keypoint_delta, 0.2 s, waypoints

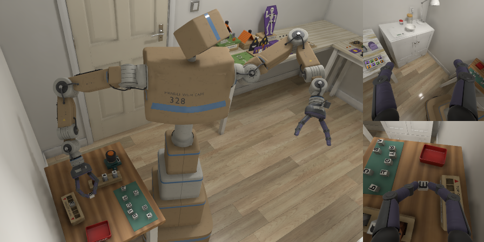R -342 1139 741, 42 71 -57, -81 0 -59, 16, tips 0 -18 145, 0 15 146. L 603 774 813, -20 50 -84, -97 -23 10, 126, tips 0 75 146, 0 -74 147. Base. Camera 1229, 5 66 75, 100 -7 0

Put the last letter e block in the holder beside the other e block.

R431515466486500489510500507t500513494i500480491 B500500500
